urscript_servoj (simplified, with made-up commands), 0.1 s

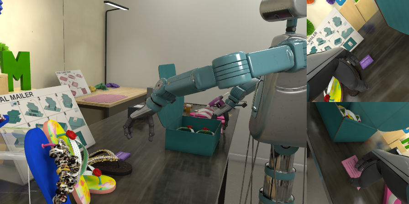R joints 5 73 -47 129 23 -42 41, 302 -267 920, -4 -3 -100, 89 46 -5, 35, tips 15 22 124, 21 72 125, 4 72 125. L joints 78 58 -97 93 52 -45 52, 543 328 1005, -1 0 -100, -100 2 1, 70, tips 15 -4 124, 21 -90 126, 4 -89 125. Torso joints 439. Base. Camera 156 1266 1337, 33 -92 -19, -94 -35 4
right: servoj([0.0935, 1.2663, -0.8288, 2.2588, 0.3954, -0.7405, 0.7144])
right: rq_move(163)
right: set_thumb([0.015, 0.022, 0.124])
right: set_index([0.021, 0.072, 0.125])
right: set_middle([0.004, 0.072, 0.125])
left: servoj([1.3697, 1.0126, -1.6857, 1.6244, 0.9080, -0.7846, 0.9060])
left: rq_move(69)
left: set_thumb([0.015, -0.004, 0.124])
left: set_index([0.021, -0.090, 0.126])
left: set_middle([0.004, -0.089, 0.125])
set_torso([0.439])
set_base([0.000, 0.000, 0.0000])

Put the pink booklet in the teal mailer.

right: servoj([-0.0680, 1.3265, -0.8288, 2.3665, 0.1981, -0.7370, 0.8527])
right: set_index([0.021, 0.071, 0.125])
left: servoj([1.3470, 0.8488, -1.6739, 1.3368, 1.0082, -0.7057, 0.7691])
